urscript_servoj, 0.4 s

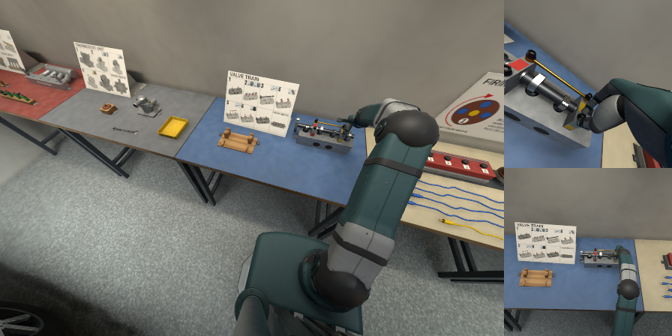R joints 11 48 78 15 0, 754 -115 137, 2 0 -100, 98 -19 3, 2, tips 15 34 125, 17 57 125, 7 45 70. Torso joints 702. Base. Camera 8 191 780, 52 14 -84, 26 -97 0
servoj([0.1852, 0.8406, 1.3694, 0.2607, 0.0030])
rq_move(250)
set_thumb([0.015, 0.034, 0.125])
set_index([0.017, 0.057, 0.125])
set_middle([0.007, 0.045, 0.070])
set_torso([0.702])
set_base([0.000, 0.000, 0.0000])

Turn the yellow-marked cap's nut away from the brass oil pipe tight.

rq_move(232)
set_thumb([0.014, 0.030, 0.125])
set_index([0.020, 0.062, 0.125])
set_middle([0.007, 0.045, 0.069])
set_base([0.000, 0.000, -0.0003])
